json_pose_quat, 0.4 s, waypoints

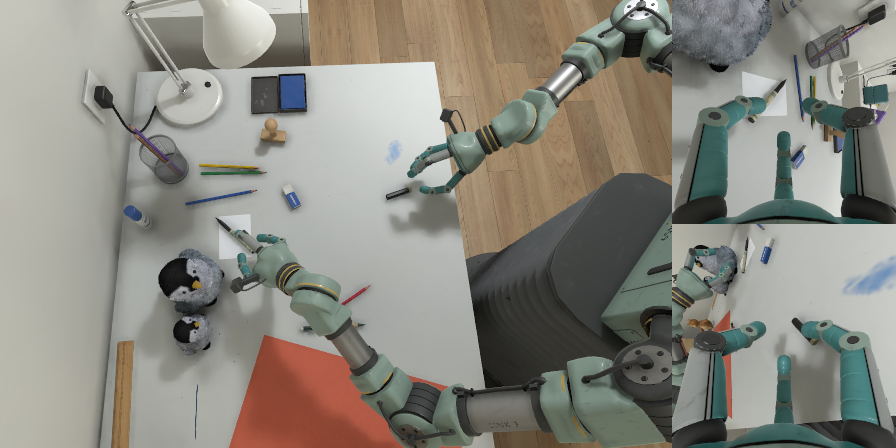R 504 41 80, 42 73 -54, -27 -47 -84, 48, tips 0 -32 147, 27 16 146, -28 16 147. L 676 413 81, 84 0 -54, 54 0 84, 48, tips 0 32 146, 27 -16 147, -27 -16 146. Camera 391 480 962, 19 -24 -95, -75 -66 2
{"right": {"position": [0.504, 0.041, 0.080], "rotation": [0.462, -0.848, 0.229, -0.123], "gripper": 0.048, "thumb": [0.000, -0.032, 0.147], "index": [0.027, 0.016, 0.146], "middle": [-0.028, 0.016, 0.147]}, "left": {"position": [0.676, 0.413, 0.081], "rotation": [0.339, 0.621, 0.620, 0.340], "gripper": 0.048, "thumb": [0.000, 0.032, 0.146], "index": [0.027, -0.016, 0.147], "middle": [-0.027, -0.016, 0.146]}}

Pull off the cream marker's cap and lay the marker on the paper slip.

{"right": {"position": [0.493, 0.022, 0.104], "rotation": [0.462, -0.848, 0.228, -0.122], "middle": [-0.027, 0.016, 0.147]}, "left": {"position": [0.654, 0.412, 0.103], "rotation": [0.339, 0.621, 0.620, 0.338], "index": [0.028, -0.016, 0.146], "middle": [-0.028, -0.016, 0.146]}}
